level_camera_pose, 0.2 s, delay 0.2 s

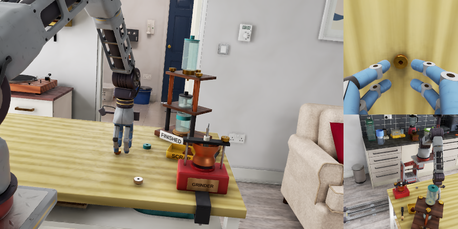R -137 423 1051, 0 100 0, 2 0 100, 33, tips 18 -24 147, 18 25 146, -18 24 146, -18 -25 147. Base. Camera 454, 3 26 96, 100 -10 0
R466606513500600500502500600033t500500500i500500500m500500500r500500500 B500500500

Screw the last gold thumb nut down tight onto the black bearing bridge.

R466610513500600500502500600016t500511500i500490500m500490500r500511500
